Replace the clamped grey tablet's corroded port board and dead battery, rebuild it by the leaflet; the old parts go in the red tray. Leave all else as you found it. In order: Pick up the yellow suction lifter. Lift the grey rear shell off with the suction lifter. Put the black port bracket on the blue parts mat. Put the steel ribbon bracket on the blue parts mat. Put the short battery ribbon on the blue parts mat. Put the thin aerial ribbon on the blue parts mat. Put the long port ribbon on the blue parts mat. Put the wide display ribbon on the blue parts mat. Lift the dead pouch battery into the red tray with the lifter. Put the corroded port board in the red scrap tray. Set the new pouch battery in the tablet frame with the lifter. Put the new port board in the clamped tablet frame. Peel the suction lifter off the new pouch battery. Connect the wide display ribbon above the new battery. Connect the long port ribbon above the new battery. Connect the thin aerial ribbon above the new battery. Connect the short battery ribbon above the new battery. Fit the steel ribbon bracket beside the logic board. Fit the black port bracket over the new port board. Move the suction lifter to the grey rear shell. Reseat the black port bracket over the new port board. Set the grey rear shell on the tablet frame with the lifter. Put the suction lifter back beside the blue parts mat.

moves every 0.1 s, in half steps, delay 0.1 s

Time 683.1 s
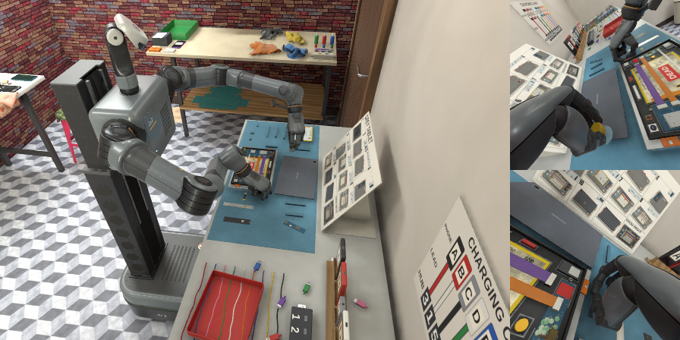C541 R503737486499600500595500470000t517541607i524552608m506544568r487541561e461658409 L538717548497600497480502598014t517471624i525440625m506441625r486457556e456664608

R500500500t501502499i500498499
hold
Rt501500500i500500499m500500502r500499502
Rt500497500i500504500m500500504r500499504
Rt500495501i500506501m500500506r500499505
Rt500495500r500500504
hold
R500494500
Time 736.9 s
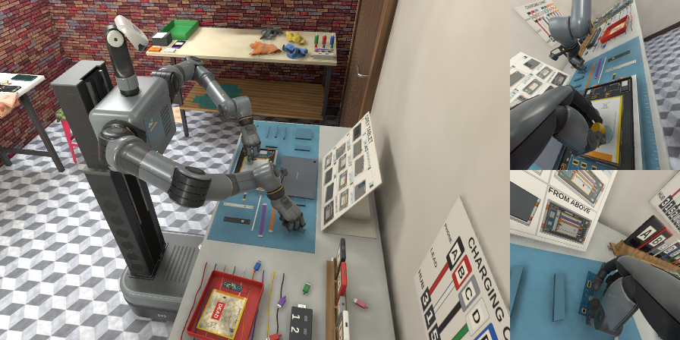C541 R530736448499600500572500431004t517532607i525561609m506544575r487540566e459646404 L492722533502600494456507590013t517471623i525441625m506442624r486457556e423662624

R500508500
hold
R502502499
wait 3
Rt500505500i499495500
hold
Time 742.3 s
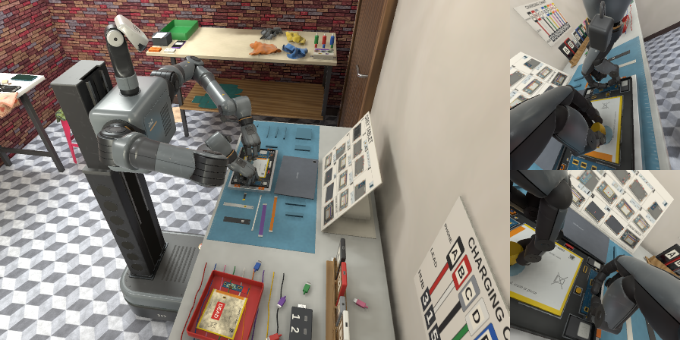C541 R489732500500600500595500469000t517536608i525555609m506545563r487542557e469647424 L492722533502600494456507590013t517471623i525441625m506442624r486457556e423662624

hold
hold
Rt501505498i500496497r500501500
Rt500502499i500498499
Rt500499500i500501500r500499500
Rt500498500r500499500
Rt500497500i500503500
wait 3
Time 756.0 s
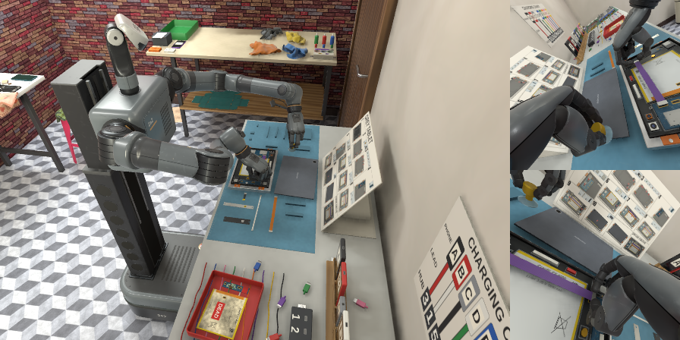C541 R502731505499600500594501467003t517532608i525557609m506545563r486542556e470649428 L538717549499600496480504598014t517471623i525441625m506441625r486457556e454671607

hold
hold
hold
Rt501503499i500497499
Rt499500500i500499500
Rt500499500i500501500
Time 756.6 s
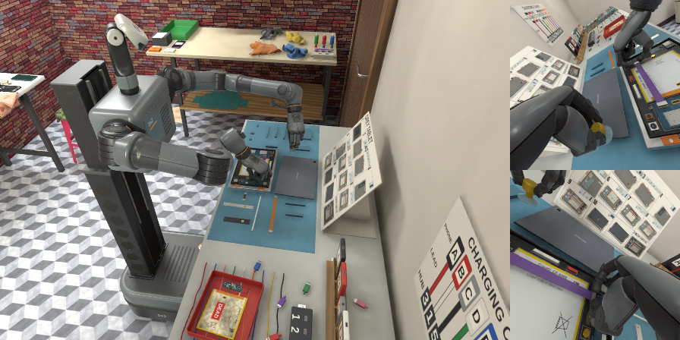C541 R502732505499600500594501467003t517532608i525558609m506545563r486542556e470650428 L538717549499600496480504598014t517471623i525441625m506441625r486457556e454671607

Rt500498500i500502500
Rt500497500i500503500
Rt500499500i500504500m500499505r500499504
Rm500500506r500499505
Rm500500506r500499505
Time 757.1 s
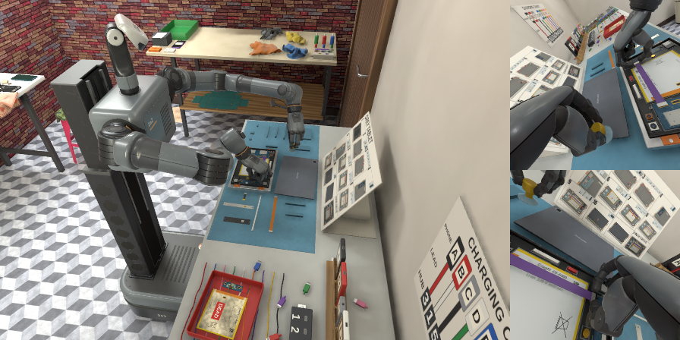C541 R502732505499600500594501467007t517530608i525561609m506544565r487542558e470650428 L538717549499600496480504598014t517471623i525441625m506441625r486457556e454671607

R500498500m500499504r500499504
R500492500m500499502
R499490513t501501500m500499502r500499502
R497494535501498502500m500500503r500500502
R496498555m500500503r500500503
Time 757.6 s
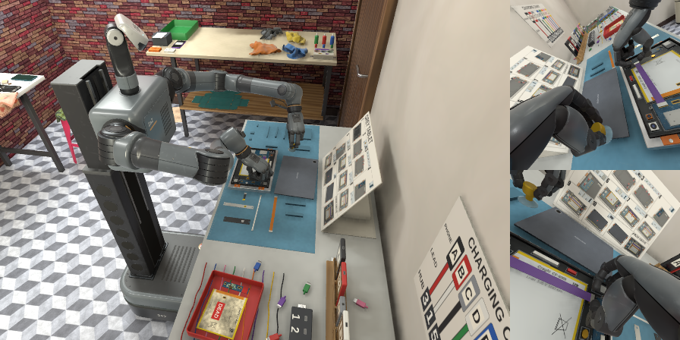C541 R502730507499600500595501467006t517530608i525562609m506544571r487540563e470650431 L538717549499600496480504598014t517471623i525441625m506441625r486457556e454671607

R496498567499498503500m500500503e508504559
R497498564501498504500r500500502
R498498552
R498500530
R499506513500498500500
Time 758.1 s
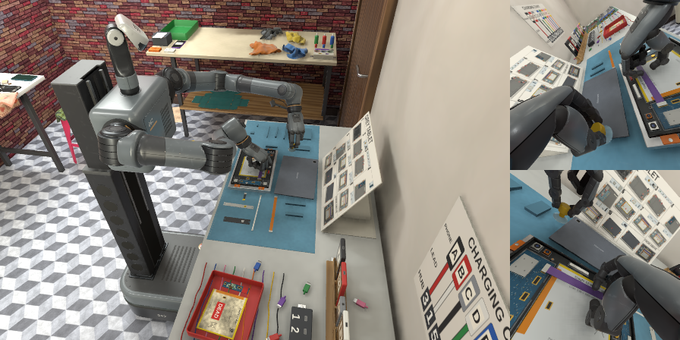C541 R501730523497600501595503469006t517531608i525562609m506543574r487540566e471652444 L538717549499600496480504598014t517471623i525441625m506441625r486457556e454671607

R499510503
R500510500
R499508498 Lt504466486i498522490
R499508498
R499508498
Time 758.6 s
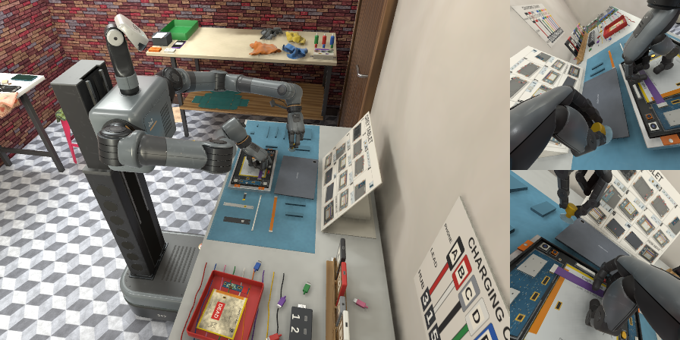C541 R501732524497600501595503470005t517531608i525562608m506543574r487540567e471653445 L538717549499600496480504598014t517471623i525441625m506441625r486457556e454671607

hold
R499502498
R499494498i500501502
R499482488
R503466472
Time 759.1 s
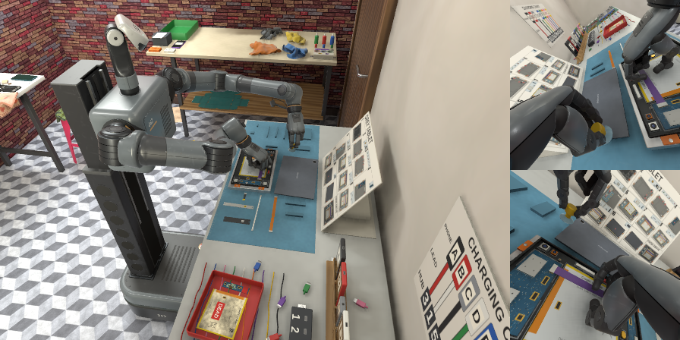C541 R501730523497600501595503470006t517531608i525562610m506543574r487540567e471652443 L538717549499600496480504598014t516471624i525441625m506441625r486457556e454671607

R508466447e499472448
R511482418i500500499e494472425
R513496400e487476415
R514500397499500498500e479482413
R512500399e471482413 Le500500500
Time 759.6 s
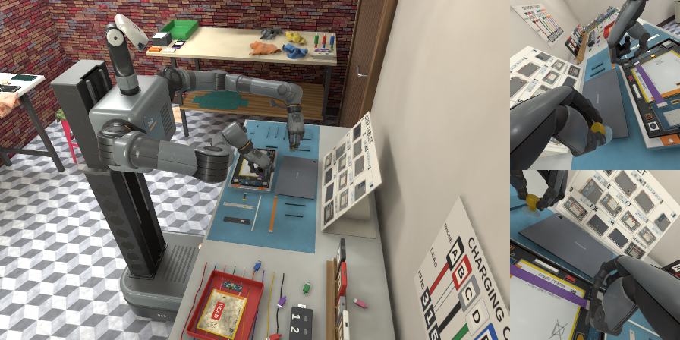C541 R504726501497600500595503470006t517531608i525562609m506543574r487540567e468646423 L538717549499600496480504598014t516471624i525441625m506441625r486457556e454670607

R512502399e468482416
R512502399500500500500e460482418
R515498396e454476420
R514500397499500498500e450482425
R512500399e446484430
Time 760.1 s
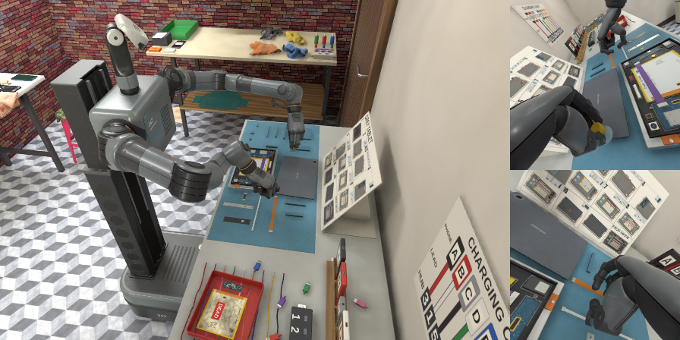C541 R507726475498600501595502470006t517531608i525562609m506543574r487540567e460641404 L538717549499600496480504598014t516471624i525441625m506441625r486457556e454671607

R512500399e443482435
R514500397e441484443
R514506402501500497500e442486449
R513516410
R507530435
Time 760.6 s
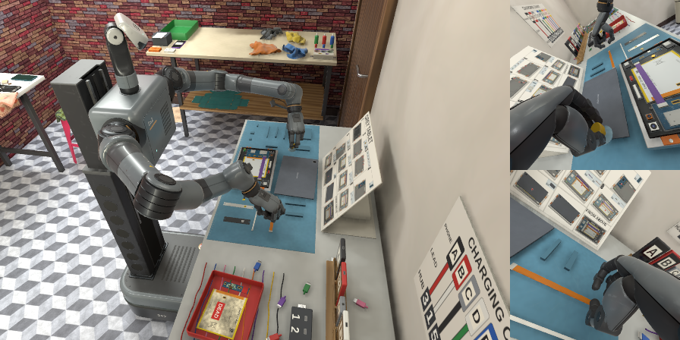C541 R512727445500600501595500470006t517531608i525562609m506543574r487540567e441637386 L538717549499600496480504598014t516471624i525441625m506441625r486457556e454670607

R503544469
R502538492
R500518500
hold
Lt506466486
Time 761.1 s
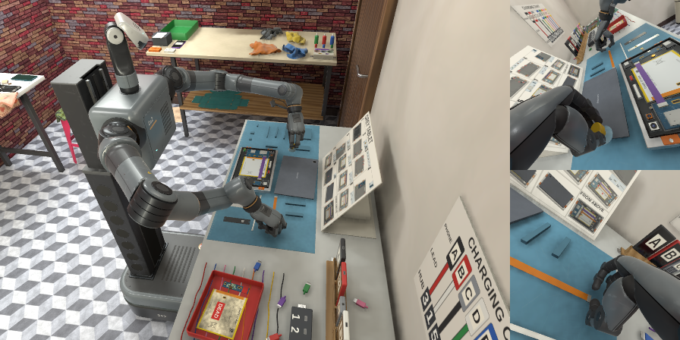C541 R512735441500600501595500470006t517531608i525562609m506543574r487540567e441641385 L538717549499600496480504598014t516471624i525441625m506441625r486457556e454670607

hold
R501484504
R499456510
R497450531e508472509
R491468566
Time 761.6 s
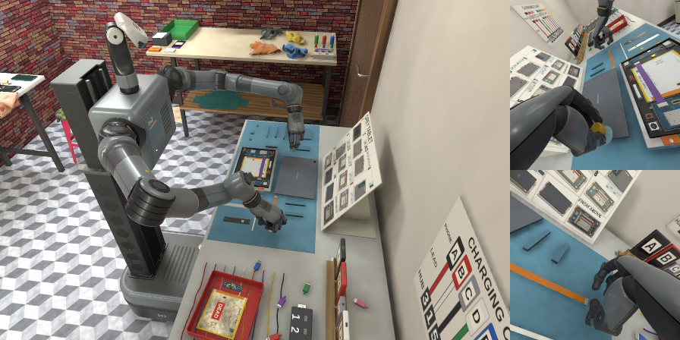C541 R512727444500600501595500470006t517531608i525562609m506543574r487540567e441637385 L538717549499600496480504598014t517471624i525441625m506441625r486457556e454670607

R487488593499500503500
R488496601e560510551
R488500601e560514558
R485500601e556520563
R485498601499502503500e555516569
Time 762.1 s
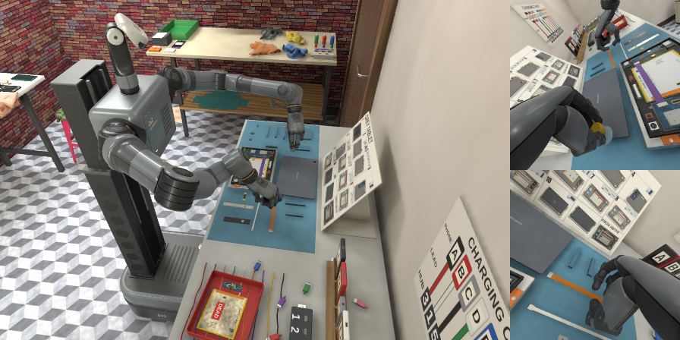C541 R508726471499600500595501470006t517531608i525562609m506543574r487540567e456640400 L538717549499600496480504598014t517471624i525441625m506441625r486457556e454671607

R487498600e551516574
R486500603e547518579
R486500603e541520583
R487498600501500502500e532518582
R486500598e526518583
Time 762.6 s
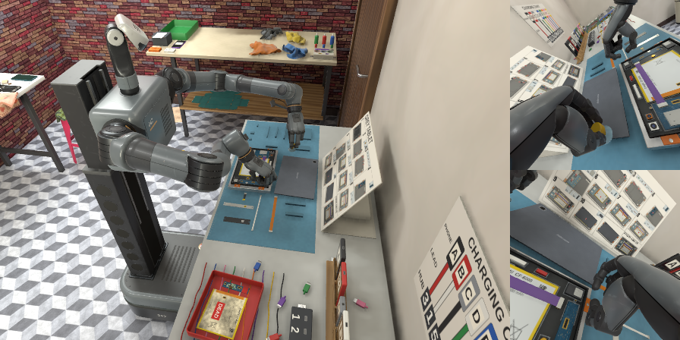C541 R504726499497600500595503469006t517531608i525562609m506543574r487540567e468645422 L538717549499600496480504598014t517471624i525441625m506441625r486457556e454670607

R486500598e520520585
R489500599e514520587
R489506582e509514578
R491516556501500502500
R495522529
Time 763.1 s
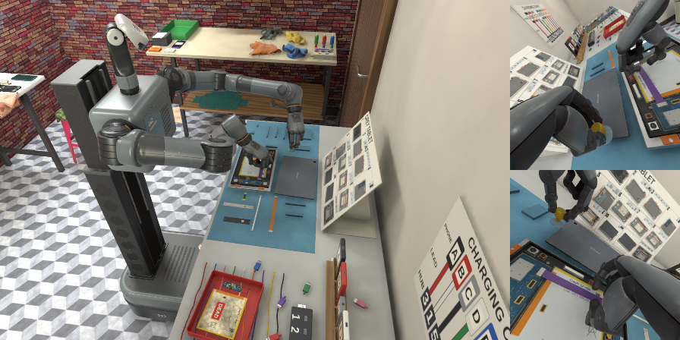C541 R501728522496600500595504469006t517531608i525562609m506543574r487540567e471650443 L538717549499600496480504598014t517471624i525441625m506441625r486457556e454671607

R498522511
R500520500
R500514500
R500510500
R499512498i500500501
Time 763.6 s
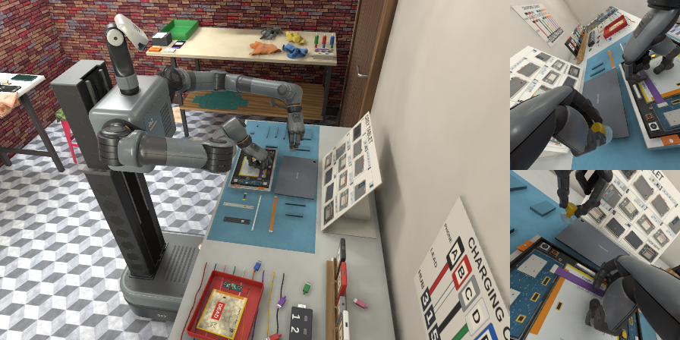C541 R501732524496600500595504469005t517531608i525562608m506543574r487540567e471653445 L538717549499600496480504598014t517471624i525441625m506441625r486457556e454671607

R499514498
hold
R497506499
R496494501i500502503
R497482499i500502503
R499472498
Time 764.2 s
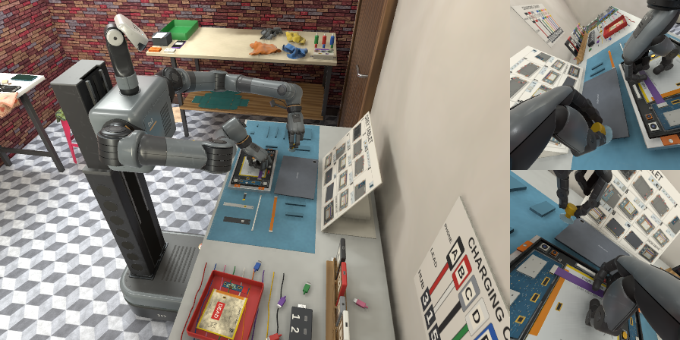C541 R501731524496600501595504469005t517531608i525562609m506543574r487540567e471652445 L538717549499600496480504598014t517471624i525441625m506441625r486457556e454671607

R499472498i500500499
Ri500499499
hold
hold
R505500471e501486476
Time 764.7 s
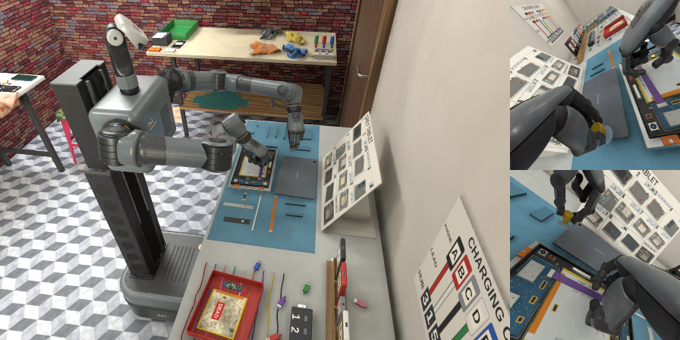C541 R501727524496600500595504469005t517531608i525562609m506543574r487540567e471651444 L538717549499600496480504598014t517471624i525441625m506441625r486457556e454671607

R508498440499500498500
R511498416
R513498403
R512500399e480482412 L501500497
R511500401499498498500e476478417
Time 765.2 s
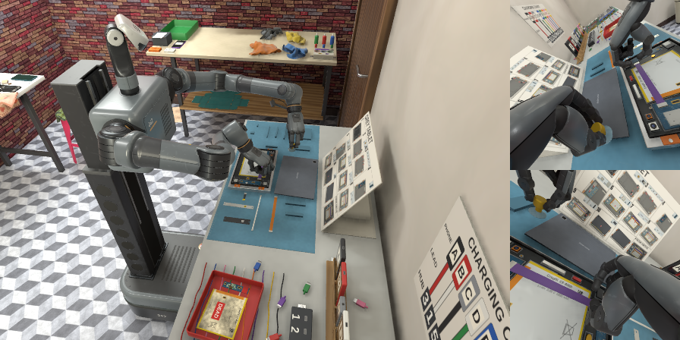C541 R503727507497600500595503469005t517531608i525562609m506543574r487540567e470648428 L538717549499600496480504598014t517471624i525441625m506441625r486457556e454671607

R513498403e470478419 L498500501
R513498403e464478421
R516498401e458480422
R513500400499500498500e453484426
R513500400e449482430
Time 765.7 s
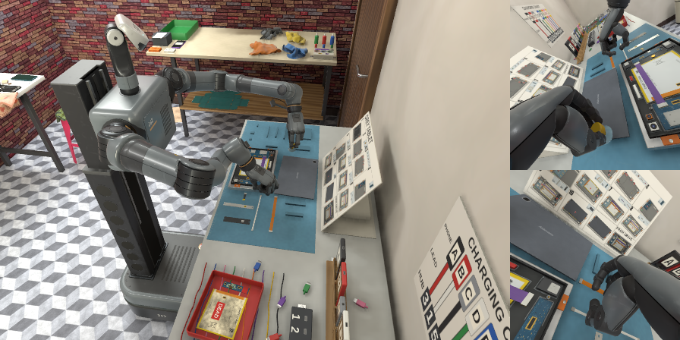C541 R507726477498600500595502470005t517531608i525562609m506543574r487540567e458641402 L538717549499600496480504598014t517471624i525441625m506441625r486457556e454671607

R513498400e446478437
R511500401e445484445
R514500402499500498500e444484448
R513510410e451490458
R510522424501500497500
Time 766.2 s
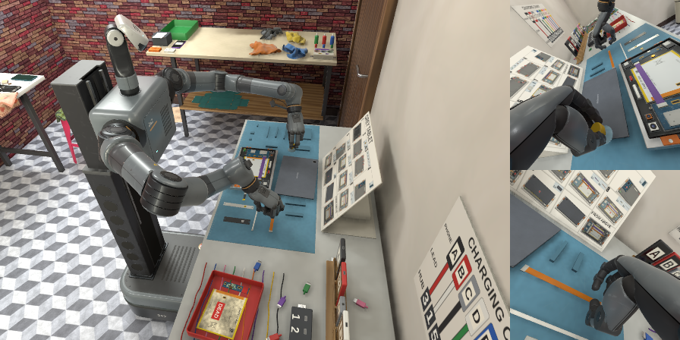C541 R511726450499600499595501470005t517531608i525562609m506543574r487540567e443636387 L538717549499600496480504598014t517471624i525441625m506441625r486457556e454670607

R505538453
R503540486
R502528499
hold
hold
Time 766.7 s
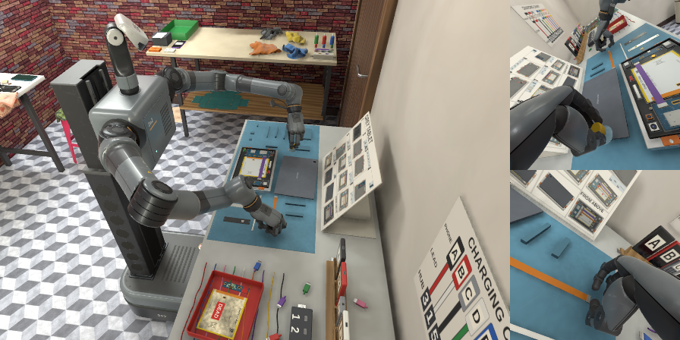C541 R512735441500600500595500470005t517531608i525562609m506543574r487540567e441640385 L538717549499600496480504598014t517471624i525441625m506441625r486457556e454670607

hold
hold
hold
R498508501500502500500
R497514502501504502500
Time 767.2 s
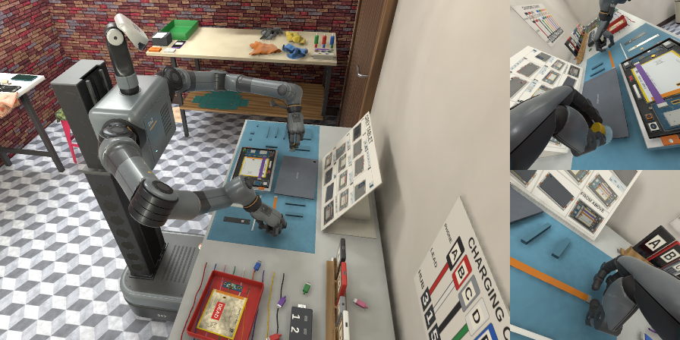C541 R512735441500600500595500469005t517531608i525562609m506543574r487540567e442641386 L538717549499600496480504598014t517471624i525441625m506441625r486457556e454670607

R498516501501504502500
R500512500
R500508500
R500504500
hold
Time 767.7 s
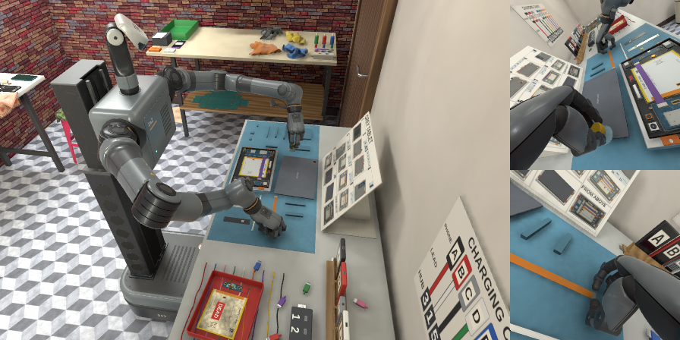C541 R512738442499600500595501468005t517531608i525562609m506543574r487540567e442643386 L538717549499600496480504598014t517471624i525441625m506441625r486457556e454670607

hold
Rt500504500i500495500
hold
Rt500504500i500495500
Rt500503500i500495500
Rt500499499i500499499
Rt500501499i500497498m500500499r500500499
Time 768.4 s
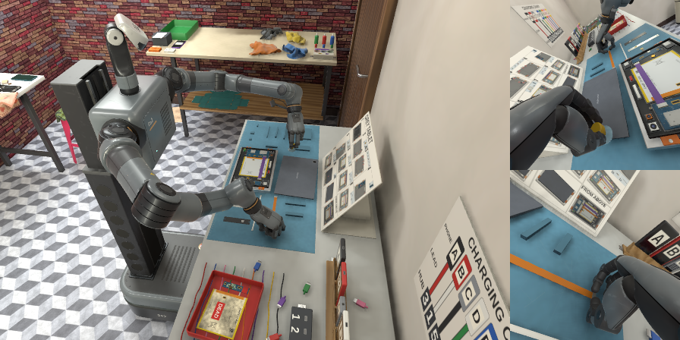C541 R512738442499600500595501468000t517534608i525557610m506543574r487540567e442643386 L538717549499600496480504598014t517471624i525441625m506441625r486457556e454670607

Rt501502498m500500497r500500497
Rt501504499i500496499
Rm500500497r500500497
Ri500496498m500500497r500500497
Rt501506498i500495497m500500497r500500497
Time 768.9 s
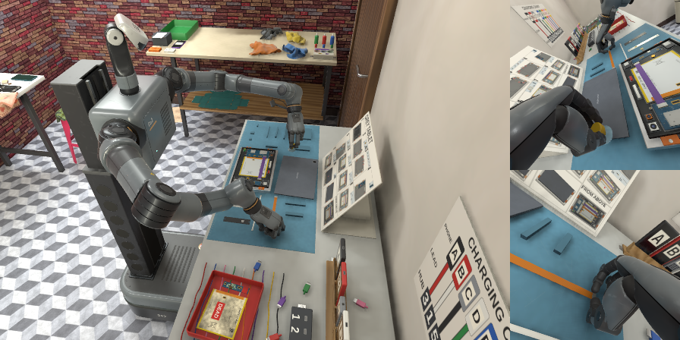C541 R512738442499600500595501468000t518534608i525557609m506544570r487540563e442643386 L538717549499600496480504598014t517471624i525441625m506441625r486457556e454670607

Ri500494497m500500497r500500497
R499498498
R499492498t501507497m500500497r500501497
R500486500
R501470502e497478499
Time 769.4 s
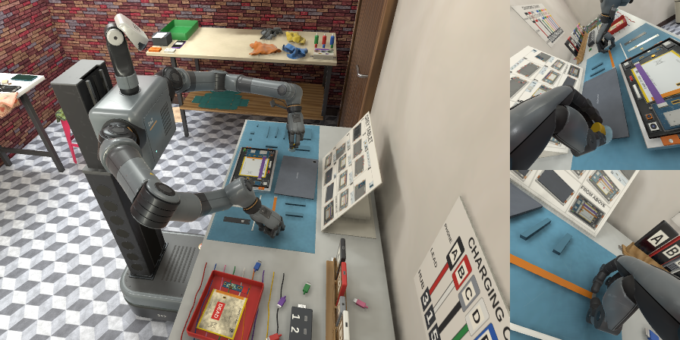C541 R512737441499600500595501468000t517534608i525557609m506544566r487541558e442642386 L538717549499600496480504598014t517471624i525441625m506441625r486457556e454671607

R499448503m500501498r500501498e491468497
R492444524e499470503
R481462563
R476482590
R474496601498500501500
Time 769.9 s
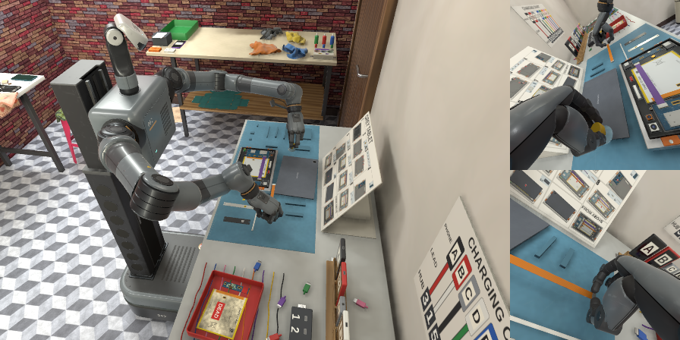C541 R508726453499600500595501468000t517534608i525557609m506545564r487542556e446638389 L538717549499600496480504598014t517471624i525441625m506441625r486457556e454671607

R474500601e559518557
R471502601e559512564
R471500601
R472498603
R470500604500502500500e549526581
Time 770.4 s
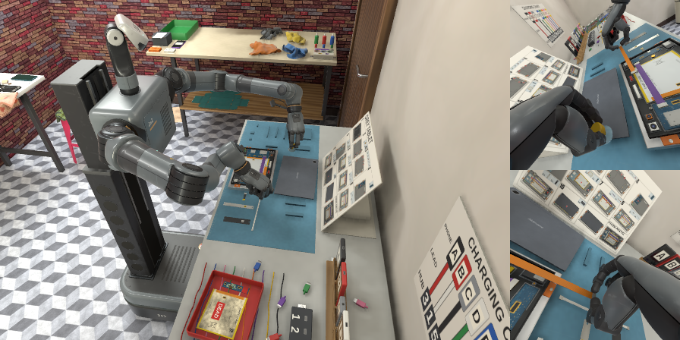C541 R501726481499600499595501468000t517534608i525557609m506545564r487542556e461643407 L538717549499600496480504598014t517471624i525441625m506441625r486457556e454671607

R472500600e543522587
R478508582e530520571
R483522557
R491522530
R498510508
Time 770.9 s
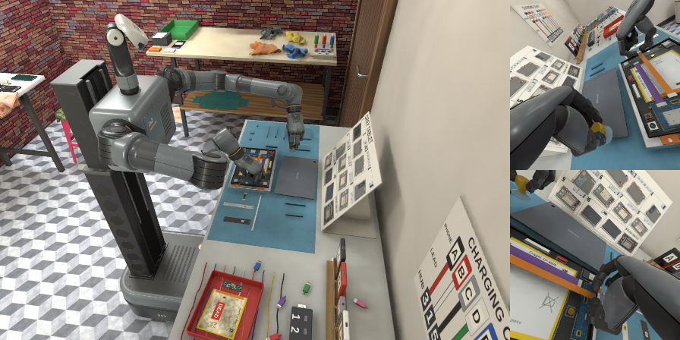C541 R495729500499600499594500467000t517534608i525557609m506545564r487542556e468648422 L538717549499600496480504598014t517471624i525441625m506441625r486457556e454671607

hold
hold
hold
R500504500
R500510500502500499500
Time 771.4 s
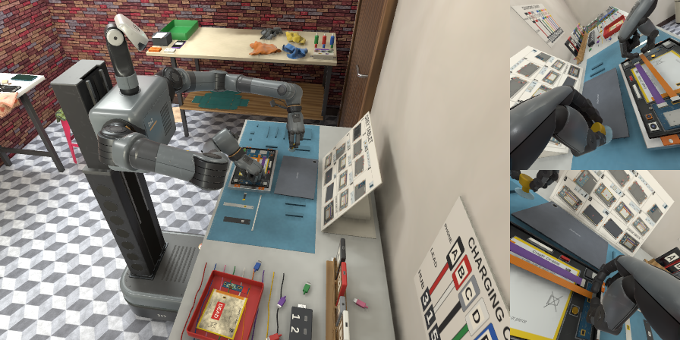C541 R495730501499600499594501467000t517534608i525557609m506545564r487542556e468650424 L538717549499600496480504598014t517471624i525441625m506441625r486457556e454671607

R500510500
R500506500
R498504501
hold
R500500500
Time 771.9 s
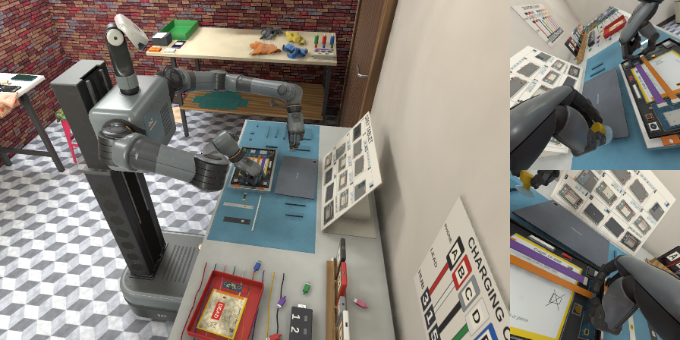C541 R495732501500600500594500467000t517534608i525557609m506545564r487542556e468651424 L538717549499600496480504598014t517471624i525441625m506441625r486457556e454671607

hold
Rt501505498i500495497m500500499r500501500
Rt500502499i500498499r500501500
Rt500499500i500501500m500500501r500499500
Rt500498500i500502500m500500501r500499500
Rt500497500i500503500
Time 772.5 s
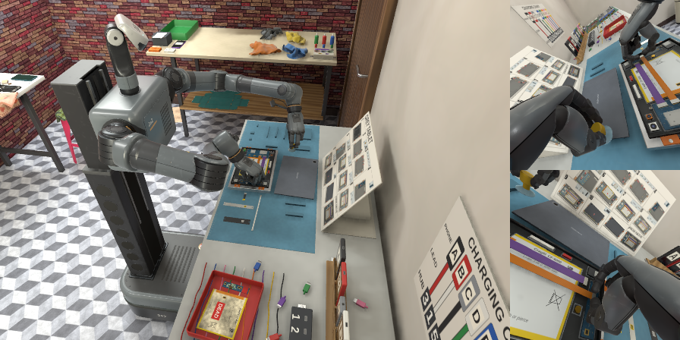C541 R495732501500600500594500467001t517533608i525557609m506545564r487542556e468651424 L538717549499600496480504598014t517471624i525441625m506441625r486457556e454671607

Rt500498500i500504500m500499503r500499503
Rt500500499m500500506r500499505
Rt500501500i500501500m500500506r500499505
Rm500500506r500499506
R500494500m500500505r500500505
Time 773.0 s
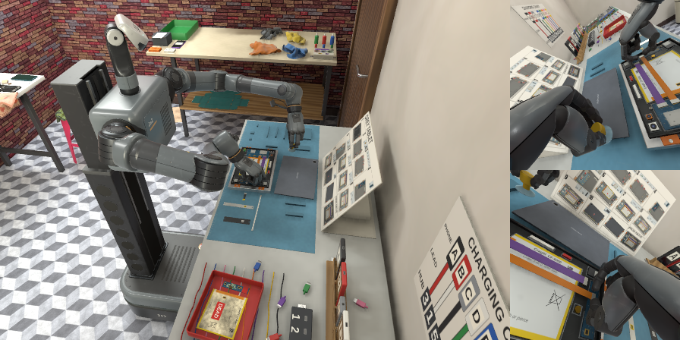C541 R495732501500600500594500467004t517532608i525561609m506544571r487540562e468651424 L538717549499600496480504598014t517471624i525441625m506441625r486457556e454671607

R501490504r500500504
R500492526500498500500m500500502
R500498550499498503500r500500501e511506546
R500498569499498503500r500500501e513506563
R500496577499496503500e510510565
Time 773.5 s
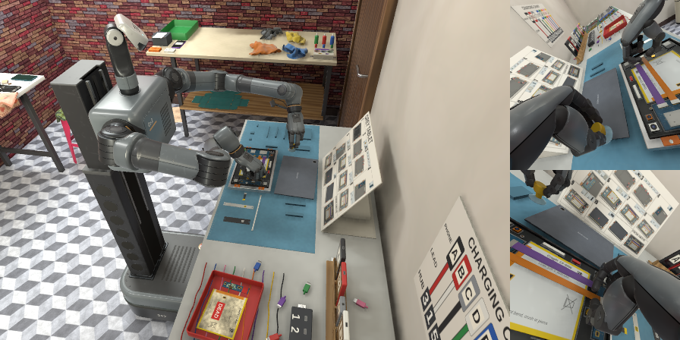C541 R495730511498600500595502468004t517532608i525560609m506544575r487540566e470651432 L538717549499600496480504598014t517471624i525441625m506441625r486457556e454671607

R500498565499496503500e506508556
R499500549501498502500
R500504526
R500508507
R500510500
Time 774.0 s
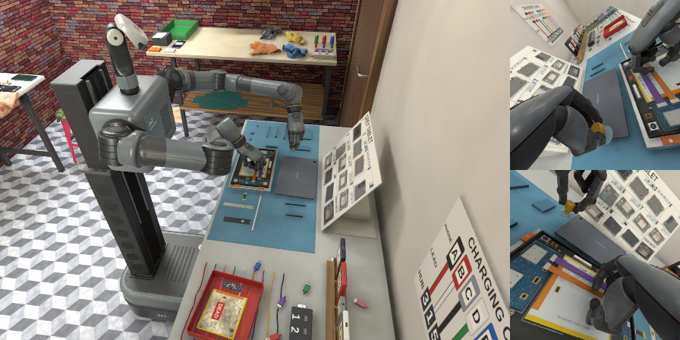C541 R495731522497600500595503470004t517532608i525560609m506544575r487540567e471654443 L538717549499600496480504598014t517471624i525441625m506441625r486457556e454671607

R501508497
R499508498
R499508498
hold
Ri500502501
R499498498499500503500
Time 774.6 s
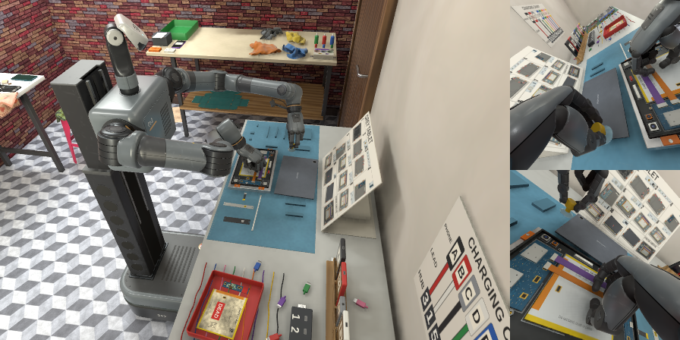C541 R496732522497600500595502470003t517532608i525559608m506544575r487540567e471654442 L538717549499600496480504598014t517471624i525441625m506441625r486457556e454671607

R498488497i500502502
R501474483
R500464464
R500474435i500499499e496470440
R501490411499502498500i500499499
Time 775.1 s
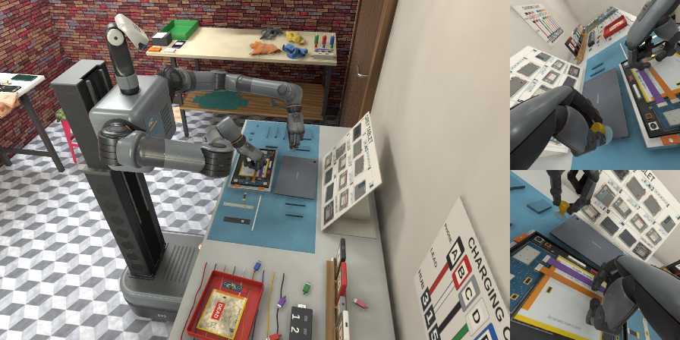C541 R495726516496600500595503470004t517532608i525561610m506544575r487540567e471650434 L538717549499600496480504598014t517471624i525441625m506441625r486457556e454671607

R500498402
R499502400500502500500
R500502399e468480416
R500500402499502498500e464474421
R501498403e457476421
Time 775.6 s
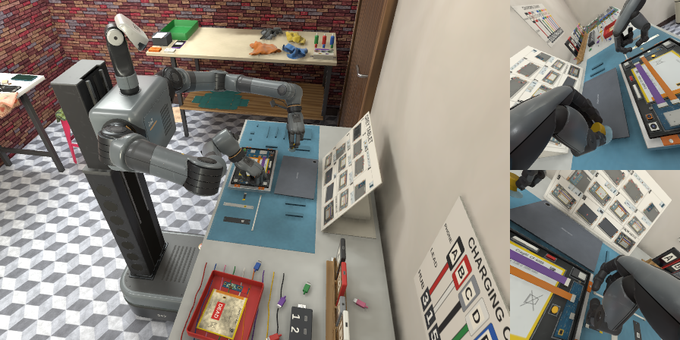C541 R496726489498600500595502468004t517532608i525560609m506544575r487540567e463644409 L538717549499600496480504598014t517471624i525441625m506441625r486457556e454670607

R501500401499502498500e447482420
R500500402e441480426
R499502400500502500500e436478432
R500500402e430476434
R501502403499502498500e429484444
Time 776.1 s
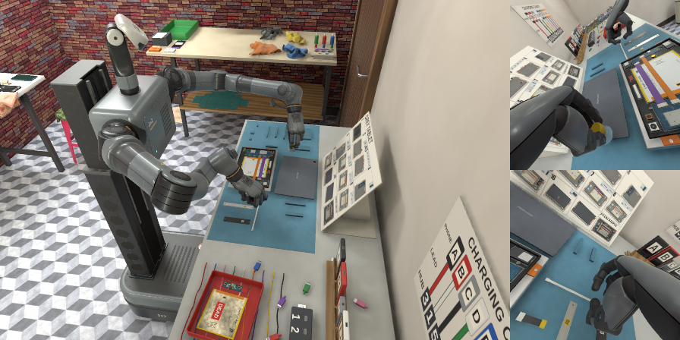C541 R496726461499600500594501467004t517532608i525560609m506544575r487540567e446638389 L538717549499600496480504598014t517471624i525441625m506441625r486457556e454671607

R501512411e435488452
R501524425
R501538454
R500542486
R500528500
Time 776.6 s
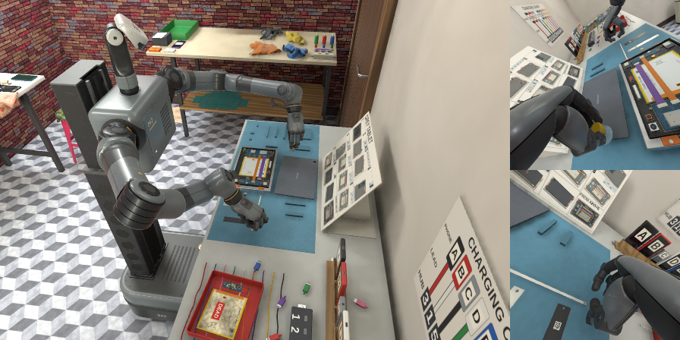C541 R496731443499600500594501466004t517532608i525560609m506544575r487540567e435638381 L538717549499600496480504598014t517471624i525441625m506441625r486457556e454671607

hold
R500500500
hold
Rt500503500i500497500
R498506501502504499500t500503499i500497499
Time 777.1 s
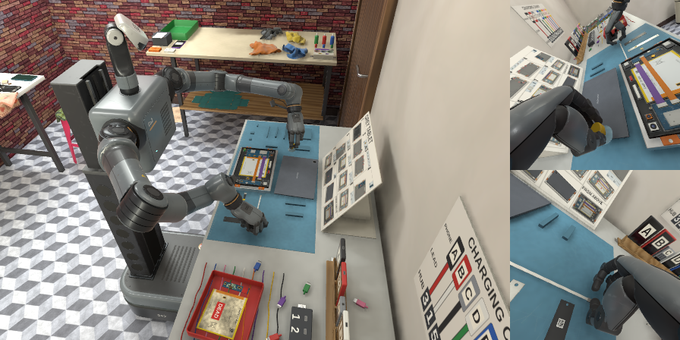C541 R496735443499600500594500466004t517532608i525560609m506544575r487540567e436640382 L538717549499600496480504598014t517471624i525441625m506441625r486457556e454671607

R494514502502506499500t501509496i499492496m500500498r500500498
R496516501t500501499i500498499m500500501r500499500
R498512501t501506497i500494497m500500498r500500498
R500508500t499497502i500503502m500500501r500500501
R500504500i500503502
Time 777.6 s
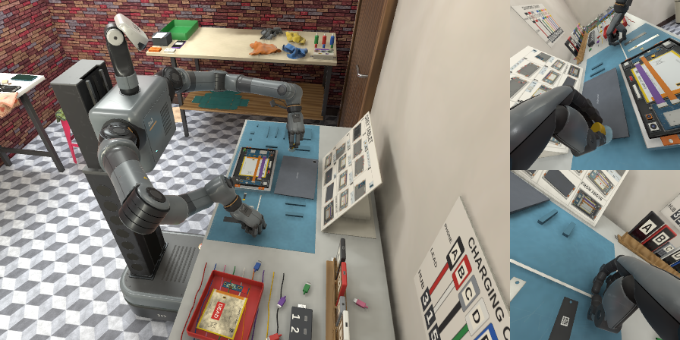C541 R495738443500600500593500463000t518539605i525554606m506544574r487540565e437643382 L538717549499600496480504598014t517471624i525441625m506441625r486457556e454671607

hold
Rt499496502
Rt500496503
hold
Rt500500502i500498500
R497504499t500503501i500496500
